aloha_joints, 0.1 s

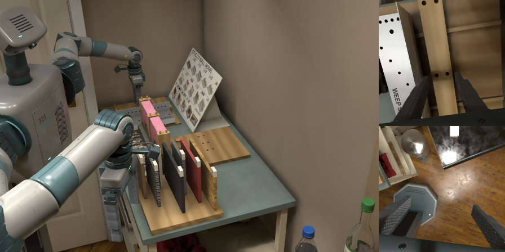R joints 109 59 -89 130 -71 97 -108, 439 -281 379, 0 0 -100, 0 -100 0, 128. L joints 97 118 -119 76 -88 67 -14, 104 865 78, -1 0 -100, -48 88 0, 54. Torso joints 838. Base. Camera 785 -1100 1146, -18 84 -51, 98 19 -4
[1.688, 2.065, -2.069, 1.322, -1.528, 1.177, -0.236, 0.42, 1.906, 1.030, -1.550, 2.261, -1.238, 1.695, -1.887, 1.00, 0.838, 0.000, 0.000, 0.000]

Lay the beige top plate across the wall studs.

[1.695, 2.063, -2.090, 1.316, -1.525, 1.159, -0.238, 0.42, 1.909, 1.029, -1.548, 2.260, -1.234, 1.697, -1.887, 1.00, 0.837, 0.000, 0.000, 0.000]
